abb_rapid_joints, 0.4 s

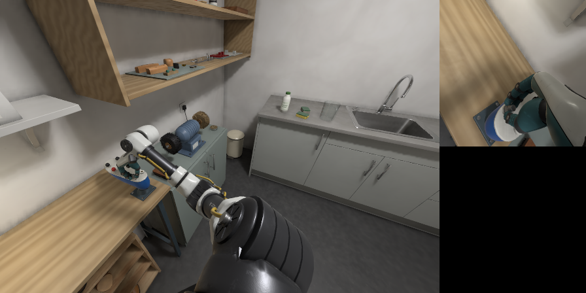R joints 34 31 90 46 -89 -20, 557 -372 1026, 0 0 -100, 91 42 0, 9, tips 14 34 124, 24 57 125, 7 60 125, -10 40 61, -21 40 55. Torso joints 417. Base. Camera 29 -87 1535, 31 -74 -60, -92 -39 1
MoveAbsJ [33.7,31.0,90.4,45.8,-89.3,-20.4], vmax, fine, tool0;
g_MoveTo 9.5;
Set_thumb [14.1,34.1,124.0];
Set_index [23.6,57.1,125.3];
Set_middle [6.6,60.0,125.3];
Set_ring [-9.7,40.1,61.4];
Set_little [-20.8,40.1,55.5];
Set_torso [417.4];
Set_base [0.0,0.0,0.0];

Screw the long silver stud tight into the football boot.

MoveAbsJ [31.0,16.7,95.6,1.8,-91.5,20.9], vmax, fine, tool0;
g_MoveTo 0.0;
Set_thumb [16.2,46.6,120.1];
Set_index [21.9,50.3,123.1];
Set_middle [5.6,52.2,121.3];
Set_ring [-9.7,41.0,57.1];
Set_little [-21.1,40.8,52.4];
Set_base [0.0,0.2,0.0];
